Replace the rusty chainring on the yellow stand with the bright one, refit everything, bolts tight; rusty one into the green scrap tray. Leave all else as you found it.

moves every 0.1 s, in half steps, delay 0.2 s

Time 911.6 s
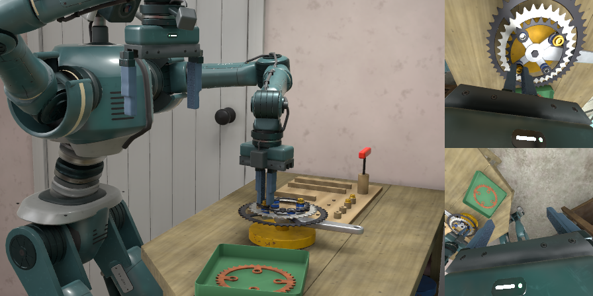C511 R476535505499600500425500434110e406504516 L526600597501600500581499441012e534534671

L500500500500596500500e500500500
L500500500500600500500
L500500500500602500500
L502500500500602500500e500500500
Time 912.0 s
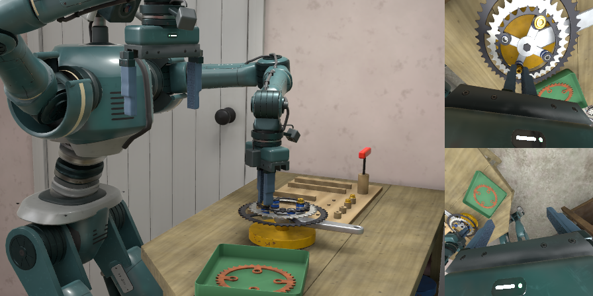C511 R476535505499600500425500434110e406504516 L526600597500600500530499405012e534534671

L502500500500602500500
L500500500500602500500
L500500500500602500500
L500500500500604500500e500500500
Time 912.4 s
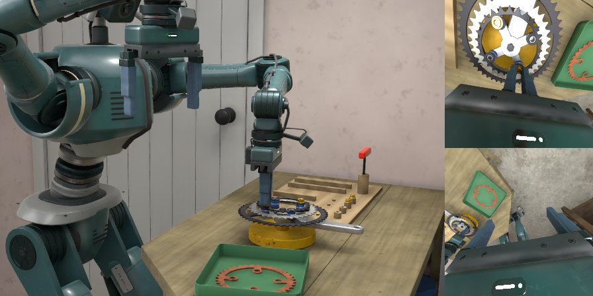C511 R476535505499600500425500434110e406504516 L526600597500600500455500411012e534535671

L500500500500604498500
L500500500500602498500
L500500500500602500500
L500500500500602500500e500502500
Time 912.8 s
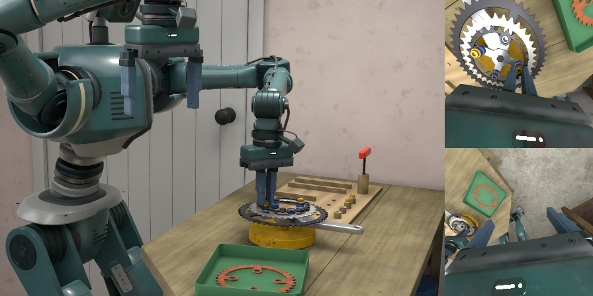C511 R476535505499600500425500434110e406503516 L526600597500600500408500460012e534536671

L500500500500602500500
L500500498500604500500e500500500
L500500500500604500500
L500500500500602500500
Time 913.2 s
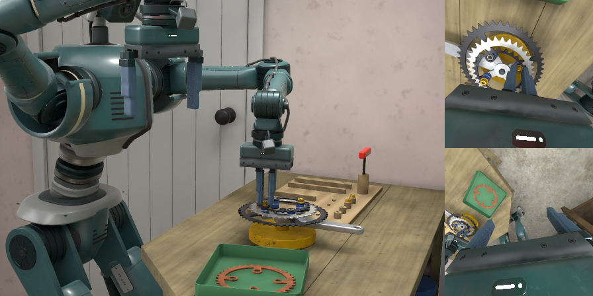C511 R476535505499600500425500434110e406503516 L526600597500600500410500544012e534537671

L500500500500602500500e500502500
L500500500500602500500
L500500500500602500500
L500500500500602500500e500496502
